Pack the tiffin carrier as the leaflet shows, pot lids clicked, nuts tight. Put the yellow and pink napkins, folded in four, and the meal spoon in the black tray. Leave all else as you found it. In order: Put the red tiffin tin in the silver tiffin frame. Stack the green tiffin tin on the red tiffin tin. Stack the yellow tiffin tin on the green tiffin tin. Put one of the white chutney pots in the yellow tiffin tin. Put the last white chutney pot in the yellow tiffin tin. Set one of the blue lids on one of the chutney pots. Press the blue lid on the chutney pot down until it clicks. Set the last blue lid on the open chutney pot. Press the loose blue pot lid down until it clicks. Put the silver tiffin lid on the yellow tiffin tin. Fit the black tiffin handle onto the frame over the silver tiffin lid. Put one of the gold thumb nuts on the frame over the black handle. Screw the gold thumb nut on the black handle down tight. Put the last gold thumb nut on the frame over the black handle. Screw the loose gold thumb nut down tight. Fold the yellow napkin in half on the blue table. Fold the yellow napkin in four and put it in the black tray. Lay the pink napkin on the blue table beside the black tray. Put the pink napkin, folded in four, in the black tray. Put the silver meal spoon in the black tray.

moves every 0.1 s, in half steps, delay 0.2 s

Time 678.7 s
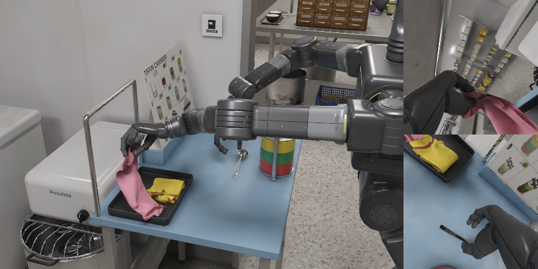C527 R526682589536593490411537527039t514520624i524574625m506574625r490541566l478539559e593607631 L445655530442571460581553476000t515459623i523447625m506447625r490457556l478458551e520601475

L509496505507504495500
L511496511509504494500
L511494511509506494500
L512496508507506495500
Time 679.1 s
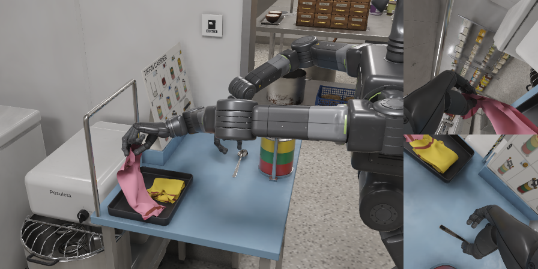C527 R526682589536593490411537527039t514520624i524574625m506574625r490541566l478539559e593607631 L446655532443574465582552476000t515459623i523447625m506447625r490457556l478458551e520601474

L509496507507504497500
L507498508507504497500
L507498506505504496500
L505498502
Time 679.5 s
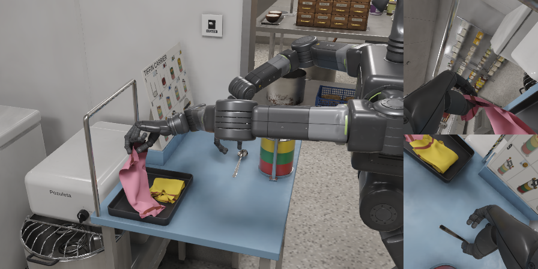C527 R526682589536593490411537527039t514520624i524574625m506574625r490541566l478539559e593607631 L448655535444577471583551476000t515459623i523447625m506447625r490457556l478458551e519600472

L504496499502500499500
hold
hold
L501498497
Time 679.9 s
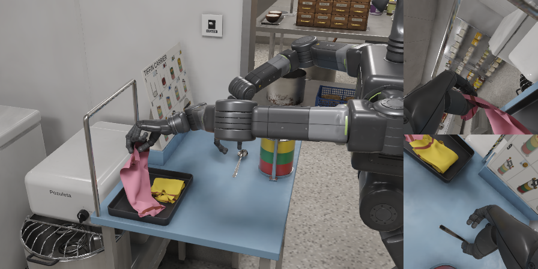C527 R526682589536593490411537527039t514520624i524574625m506574625r490541566l478539559e593607631 L448655535445578472583550476000t515459623i523447625m506447625r490457556l478458551e519600472

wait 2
L499502496497502499500
L493508494494504496500
L488516492491506495500
L486520491491508493500
L483522490488508492500
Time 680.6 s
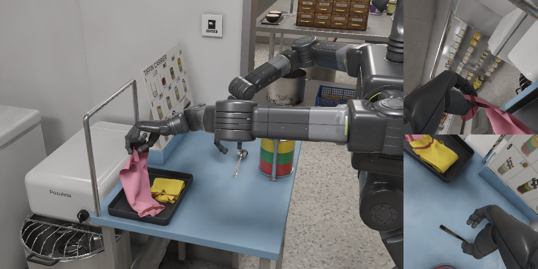C527 R526682589536593490411537527039t514520624i524574625m506574625r490541566l478539559e593607631 L447657535446579471584548473000t515459623i523447625m506447625r490457556l478458551e519601472

L485522489488508492500
L488524492491508493500
L488524492491508493500
L491526493491508495500e504508505
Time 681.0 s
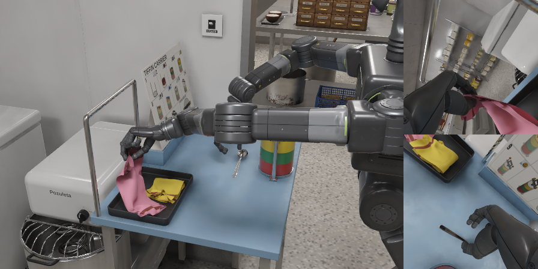C527 R526682589536593490411537527039t514520624i524574625m506574625r490541566l478539559e593607631 L444662533448579467584540464000t515459623i523447625m506447625r490457556l478458551e519603472

L495528493495508498500e502510506
L500528494496506500500
L503526492496506500500
L509526490500504504500
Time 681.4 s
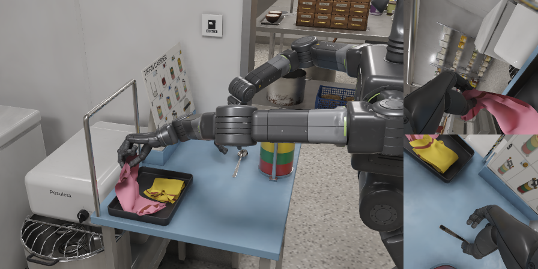C527 R526682589536593490411537527039t514520624i524574625m506574625r490541566l478539559e593607631 L442668532449579466583536458000t515459623i523447625m506447625r490457556l478458551e520605473

L513524489506502509500
L518524486506502510500
L518524486506502510500
L516520487506502509500e501528480
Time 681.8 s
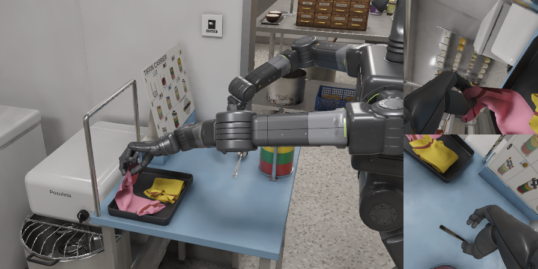C527 R526682589536593490411537527039t514520624i524574625m506574625r490541566l478539559e593607631 L443674531445577468581539456000t515459623i523447625m506447625r490457556l478458551e520609470

L515518490506502509500e502530484
L512512491e502520488
L510508492502500506500
hold
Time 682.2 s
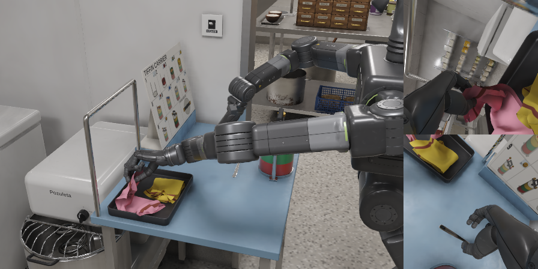C527 R526682589536593490411537527039t514520624i524574625m506574625r490541566l478539559e593607631 L447678529440575472577546456000t515459623i523447625m506447625r490457556l478458551e520614467

L504500499
hold
hold
hold
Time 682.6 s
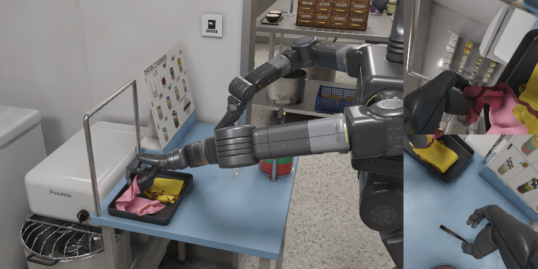C527 R526682589536593490411537527039t514520624i524574625m506574625r490541566l478539559e593607631 L447679528439574472577547457000t515459623i523447625m506447625r490457556l478458551e520615466

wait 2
L507502495503502503500
L512506491505502507500
L516512487506502509500
L518514486507504512500
L520514486508504514500e506534478
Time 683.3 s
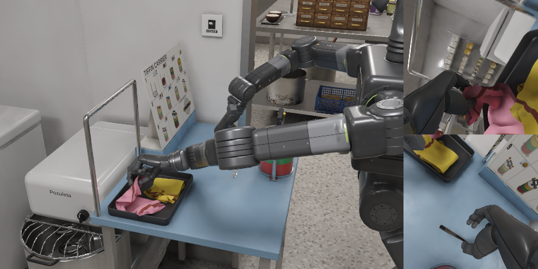C527 R526682589536593490411537527039t514520624i524574625m506574625r490541566l478539559e593607631 L449680528436573474575550457000t515459623i523447625m506447625r490457556l478458551e520616464

L522514485508504514500e509536473
L522516485510504513500e508530477
L520516486510506513500e507522484
L520518486507504512500
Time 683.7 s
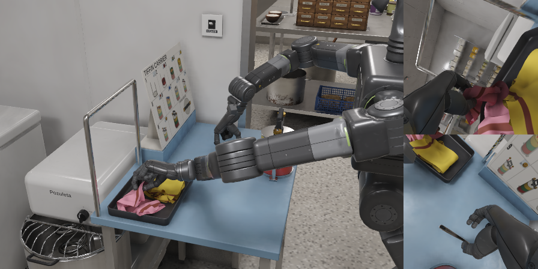C527 R526682589536593490411537527039t514520624i524574625m506574625r490541566l478539559e593607631 L452684525429567480568559458000t515459623i523447625m506447625r490457556l478458551e522622460

L519516484507504512500
L518516486507504512500
L515512490508502510500
L512510493505502507500
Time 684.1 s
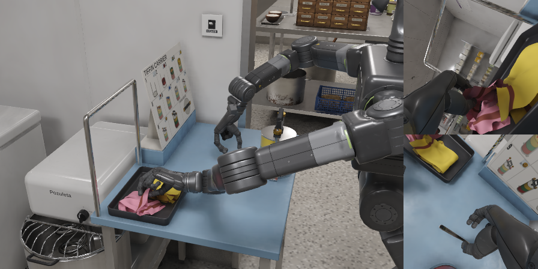C527 R526682589536593490411537527039t514520624i524574625m506574625r490541566l478539559e593607631 L456687523422562486561568459000t515459623i523447625m506447625r490457556l478458551e523627457

L510506494504502505500
hold
hold
hold
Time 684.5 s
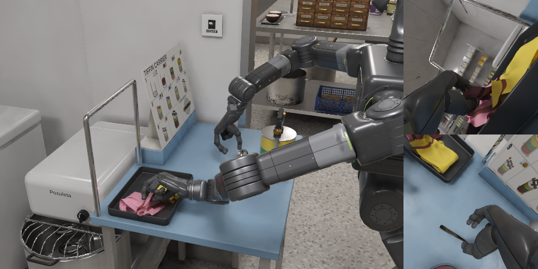C527 R526682589536593490411537527039t514520624i524574625m506574625r490541566l478539559e593607631 L458689522419558489557572461000t515459623i523447625m506447625r490457556l478458551e524629456

hold
L501498497
Lt501489496m500505498
L499496498t501494498i500503499m500502499r500501503l501502502
L500494500t500503500i500497500m500496500r500502508l501502506
L499492503t500506501i500495501m500494501r500501506l501502507
L499494503t499508501i500494500m500493501r500501503
L499494503t500507501i500494500m500494500r500500502l500501503
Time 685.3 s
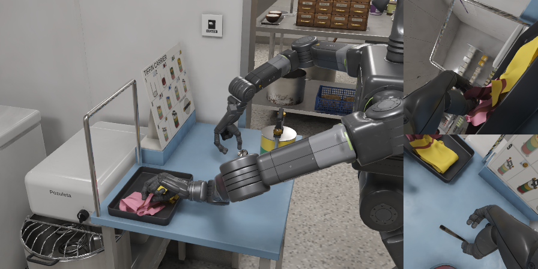C527 R526682589536593490411537527039t514520624i524574625m506574625r490541566l478539559e593607631 L458689522419558489557572461000t515460623i523445625m506445625r490459561l479460555e524629457

L499492503t500505500m500496500l500500502
L499492503t500505500i500495500m500496500r500500502
L499494503m500497500r500500502
L499494503t500505500i500495500m500495500
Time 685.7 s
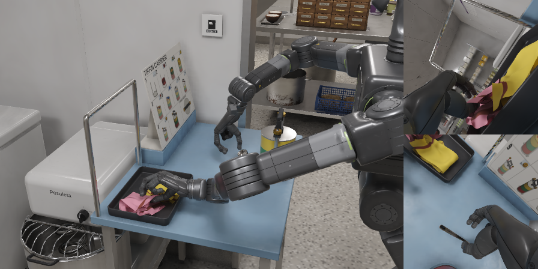C527 R526682589536593490411537527039t514520624i524574625m506574625r490541566l478539559e593607631 L457688523419558489557572461014t515468624i523439625m506438625r490459564l479461559e524628457

L499492503
L499492503t500505500i500495500m500495500
L499492503t500504500
L498492501t500505500i500495500m500495500
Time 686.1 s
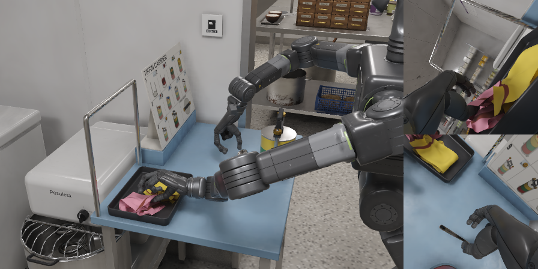C527 R526682589536593490411537527039t514520624i524574625m506574625r490541566l478539559e593607631 L457687524419558489557572461025t515473624i523434625m506433625r490459566l479461560e524628458

L498492501
L499494503t500506500i500495500m500495500
L501494502t500504500
L504494499t500505500i500495500m500495500
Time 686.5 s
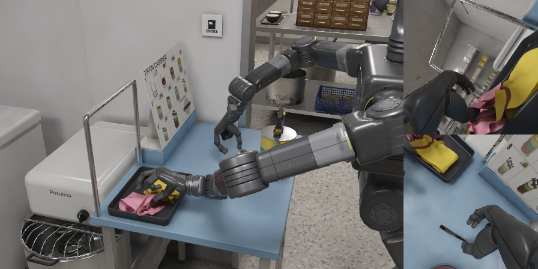C527 R526682589536593490411537527039t514520624i524574625m506574625r490541566l478539559e593607631 L456686525419558489557572461035t515478624i523428625m506428625r490459566l479461560e524628458

L509492494
L518494486499500498500t500503500i500497500m500497500e494490490
L527496481497500497500t500503500i500498500m500498500
L531496479497500497500
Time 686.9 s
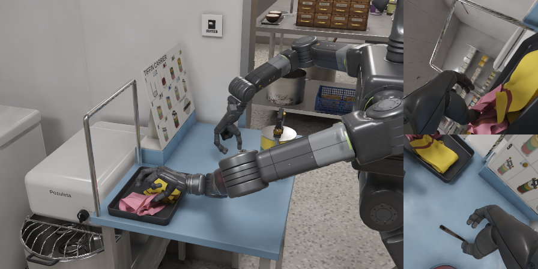C527 R526682589536593490411537527039t514520624i524574625m506574625r490541566l478539559e593607631 L457685525420558489557572461045t515483624i523423625m506423625r490459566l479461560e523627457

L532492477499502496500i500499500m500499500
L533484474500506494500i500499500
L534476472500508489500
L535470469501512487500e490458442
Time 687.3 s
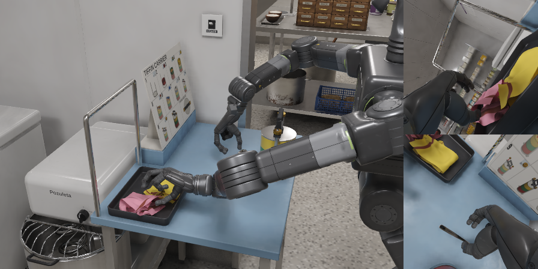C527 R526682589536593490411537527039t514520624i524574625m506574625r490541566l478539559e593607631 L464684521421561489559569459049t515485624i523422625m506421625r490459566l479461560e522624450

L534468467503514486500e492454441
L531470470504514488500
L527476476502512488500
L520480481501510491500
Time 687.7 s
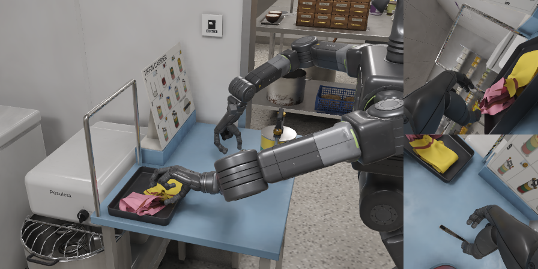C527 R526682589536593490411537527039t514520624i524574625m506574625r490541566l478539559e593607631 L471679515426568497561564454050t515485624i524421625m506421625r490459566l479461560e520616438

L513486489
hold
hold
L502498499500500500500
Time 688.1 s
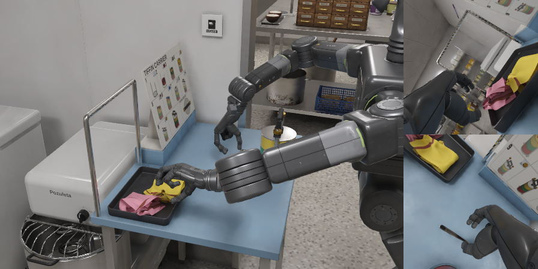C527 R526682589536593490411537527039t514520624i524574625m506574625r490541566l478539559e593607631 L475675512430571501562562451050t515485624i524421625m506421625r490459566l479461560e521613433

hold
L501498497t500499500i500501500m500501500
L495498493499506496500t501495500i500502500m500502500l500500499
L489498487499512492500t500498500i500501500l500501500
L484496481497518488500t500498500
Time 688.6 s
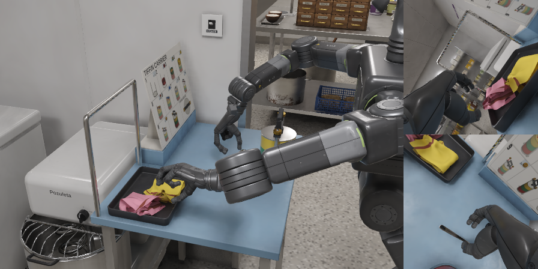C527 R526682589536593490411537527039t514520624i524574625m506574625r490541566l478539559e593607631 L474676512431572502562561450048t515484624i523422625m506422625r490459566l479461560e521612432

L480496476497522486500t500494499i500503500m500503499r500500499l500500499
L478496472496524484500t500496500i500504500m500504500r500500501l501500500e509462458
L478498472496524484500t500496500i500504500m500505500e509460462
L477496475496526484500t500497500i500504500m500504500r500500501e512472461
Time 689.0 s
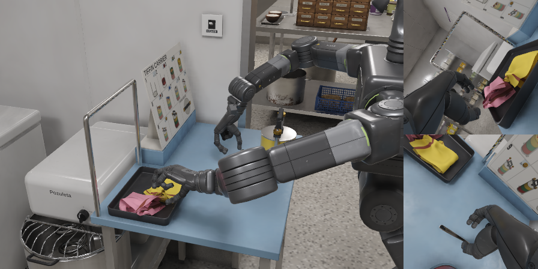C527 R526682589536593490411537527039t514520624i524574625m506574625r490541566l478539559e593607631 L470676508439579510559554440039t515479624i523425625m506425625r490460565l479461559e522606423

L478498477495526483500t500497500i500504500m500505500e516488459
L478496477497526482500t500497500i500504500m500505500
L479500478498524484500t500497500i500504500m500504500
L479504480496524484500t500497500i500504500m500505500
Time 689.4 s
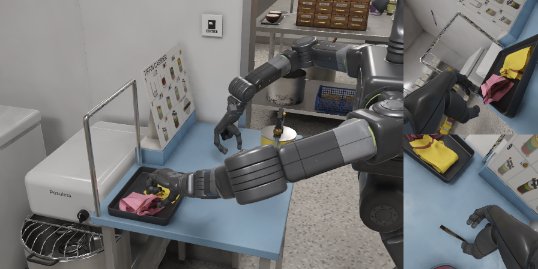C527 R526682589536593490411537527039t514520624i524574625m506574625r490541566l478539559e593607631 L466676503452586518553545428031t515476624i523429625m506431625r490460566l479461560e525601416

L481506484496526484500t500497500i500504500m500505500
L477510485493526483500t500497500i500504500
L476518488493528481500t500496500i500504500m500503500
L477524492491528482500i500504500
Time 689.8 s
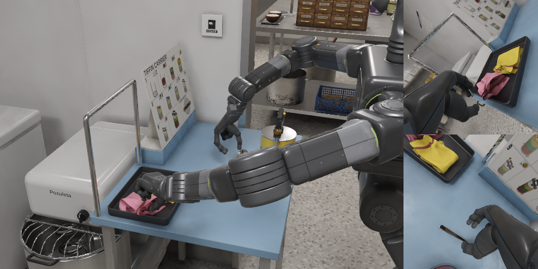C527 R526682589536593490411537527039t514520624i524574625m506574625r490541566l478539559e593607631 L461678500465591522543536418022t515473624i523434625m506437625r490460566l479461560e526601415

L477528492491528482500t500496500i500504500m500503500
L477530496491528482500t500496500i500503500
L480532497492526484500t500498500i500501500r500500499
L482530498492524486500t500494498i500503499m500504499r500500498l500499498
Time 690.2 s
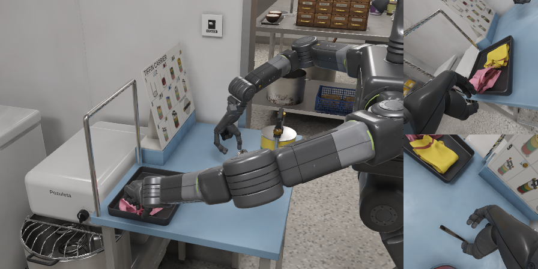C527 R525682589536593490411537527039t514520624i524574625m506574625r490541566l478539559e593607631 L456684498482596521530526408014t515468624i523439625m506440625r490460566l479461560e523607422

L484524498492522486500t500497500i500502500m500502500r499500500l500499500
L487518499494516490500t500498500i500501500m500501500
L491512499495512493500t500503501r500500501l500500501
Lt499500500m500501500
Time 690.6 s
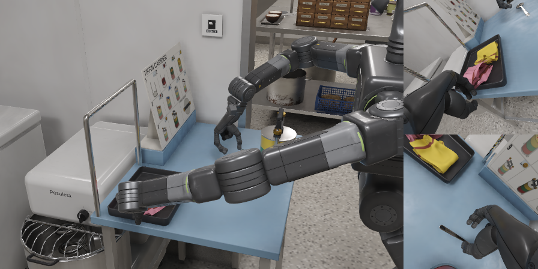C527 R525682589536593490411537527039t514520624i524574625m506574625r490541566l478539559e593607632 L453690498495598518517519403008t515464624i524441625m506442625r490460566l479460559e520614437

L502500499499502498500t500494498i500503499m500503499r500500498l500500499
Lt500499500i500499500m499500500r500501500l500501500
Lt501495499i500502500m500502500r500500499l500500499
L501496497t501492498i499504499m500503499r500500497l500500497
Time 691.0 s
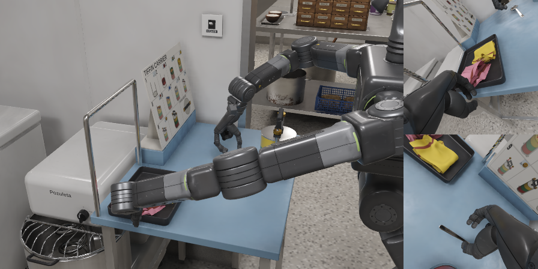C527 R526682589536593490411537527039t514520624i524574625m506574625r490541566l478539559e593607632 L453691498498598517514517403004t515462623i524442625m506444624r490460565l479461559e520616441

Lt501489496i499506498m500505497r500500497l501500497
Lt499505502i500499501m500497501r500500502l500500501
L502496499r500500502l500500502
Li501497501r500500502l500500502
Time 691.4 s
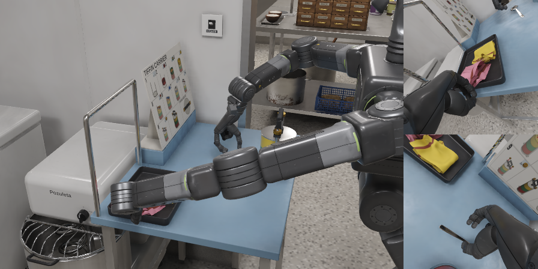C527 R526682589536593490411537527039t514520624i524574625m506574625r490541566l478539559e593607632 L453691498498598517515517403000t516456622i523445624m506446623r490460563l479461557e520616441

Lr500500501l500500501
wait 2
L504496505
L506496510
L506498515
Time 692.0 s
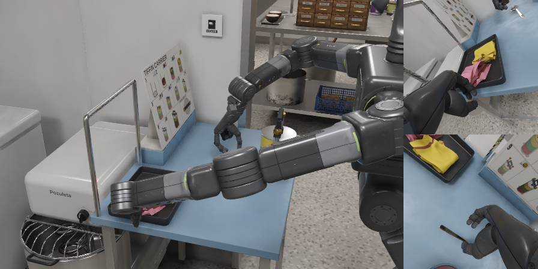C527 R526682589536593490411537527039t514520624i524574625m506574625r490541566l478539559e593607632 L453691498498598517515517403008t515464625i524442625m506442625r490460566l478461559e520616441

L507498519
L508498520
L509498522
L507498523
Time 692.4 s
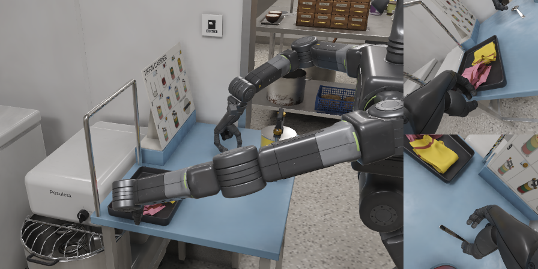C527 R526682589536593490411537527039t514520624i524574625m506574625r490541566l478539559e593607632 L453691501498598517515517403008t515464625i524442625m506442625r490460566l478461559e520615442

L507498523
L506496521
L508496520
L507498519
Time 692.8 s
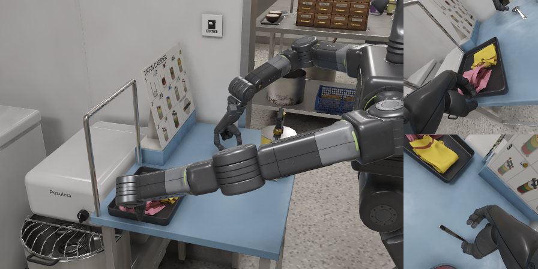C527 R526682589536593490411537527039t514520624i524574625m506574625r490541566l478539559e593607632 L454691506498598517515517403008t515464625i524442625m506442625r490460566l478461559e519615444

L507498517
L504498511
L505498507
L503498503
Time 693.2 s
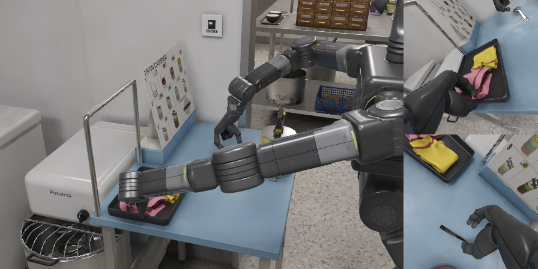C527 R526682589536593490411537527039t514520624i524574625m506574625r490541566l478539559e593607632 L455691510498598517515517403008t515464625i524442625m506442625r490460566l478461559e519615446

hold
hold
hold
L502490499t500501500
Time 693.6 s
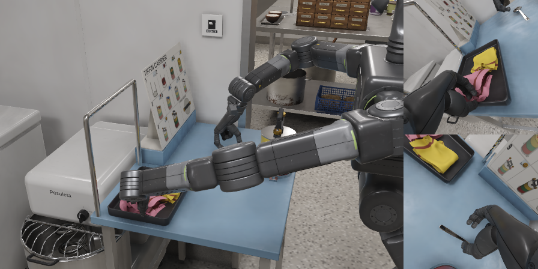C527 R526682589536593490411537527039t514520624i524574625m506574625r490541566l478539559e593607632 L456691511498598517515517403008t515464625i524442625m506442625r490460566l478461559e519615446

L504484499i500499500m500499500
L504476499
L504474499t500502500i500498500m500498500
L503472497
L507472495
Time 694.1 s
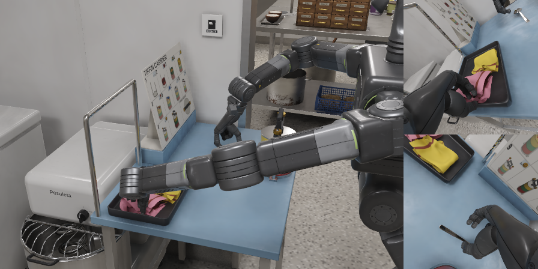C527 R526682589536593490411537527039t514520624i524574625m506574625r490541566l478539559e593607632 L456688511498598517515517403009t515465625i524441625m506441625r490460566l478461559e519612444

L521472494504502500500
L536470488509504501500
L547472483509506501500
L548474485509506501500
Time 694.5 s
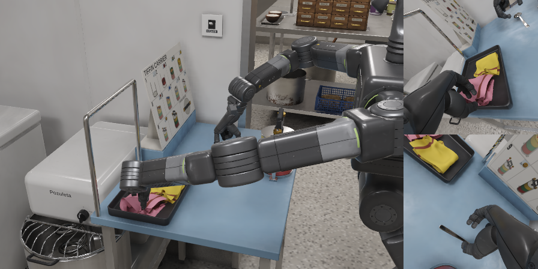C527 R525682589536593490411537527039t514520624i524574625m506574625r490541566l478539559e593607632 L458683510497598519514519403012t514467625i524440625m506440625r490460566l478461559e519607436

L541482488509506501500
L529488493
L516492496
hold
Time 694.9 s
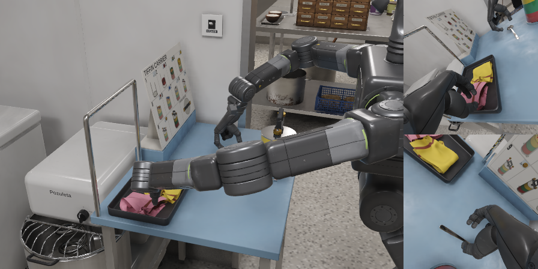C527 R526682589536593490411537527039t514520624i524574625m506574625r490541566l478539559e593607632 L467678508497597525510525404012t514467625i524440625m506440625r490460566l478461559e521605426

hold
hold
hold
hold
L503500501
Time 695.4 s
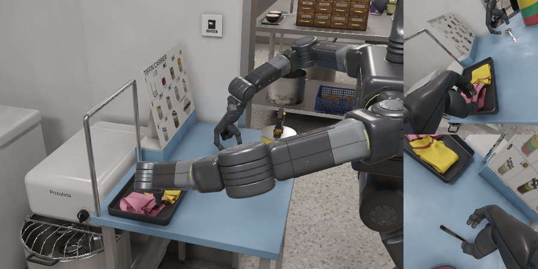C527 R526682589536593490411537527039t514520624i524574625m506574625r490541566l478539559e593607631 L468678507498597525510525404012t514467625i524440625m506440625r490460566l478461559e521604426

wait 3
Lt505498500i500495501m500499500
Lt528486496i502474502m501485504r500500505l501500501
Lt546469484i503447493m501452504r498491535l500501513
Lt544454468i502432478m499425489r494449554l492479540
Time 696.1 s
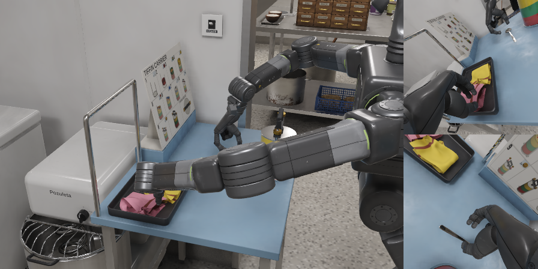C527 R526682589536593490411537527039t514520624i524574625m506574625r490541566l478539559e593607632 L468678508498597525510525404013t518466625i524437626m506439626r490460566l478461559e521605426

Lt520448458i500447474m497429476r492404531l482436538
Lt496456462i499474483r494411501l478419510
Lt490474478i500491492m498483486r498444477l485440488
Lt495491492i501493493m500494493r500481485l498477487
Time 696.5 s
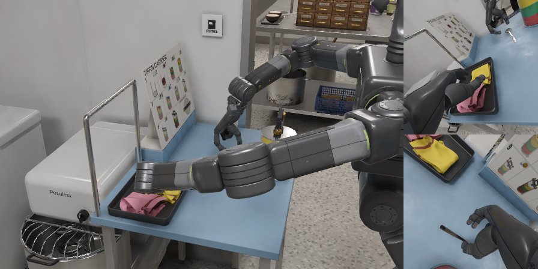C527 R526682589536593490411537527039t514520624i524574625m506574625r490541566l478539559e593607632 L468678508498597525510525404037t568414589i526365606m505359614r483390620l466422606e521605426

Lt495497499m500496495r500492492l503493494
L501508497m500497496l502496496
L500528494
L499554492l500498498
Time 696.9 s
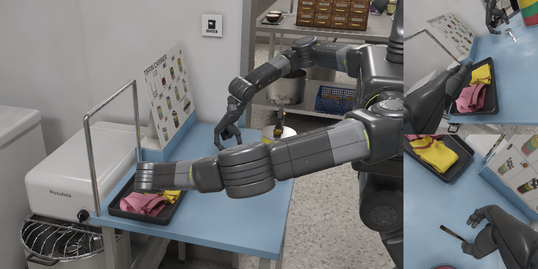C527 R526682589536593490411537527039t514520624i524574625m506574625r490541566l478539559e593607632 L468678508498597525510525404030t558397574i527357597m504348603r482356599l460380588e521605426

L496576491
L496576491
L499562492
L500546494501500502500
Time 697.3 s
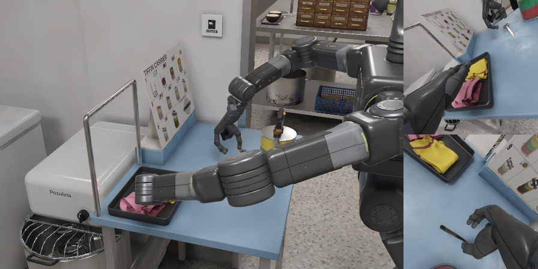C527 R526682589536593490411537527039t514520624i524574625m506574625r490541566l478539559e593607632 L467691506498597525510525404030t556396574i527356597m504347602r482355598l460377585e522615430

L501534497
L503526497
L502524499
L501524497
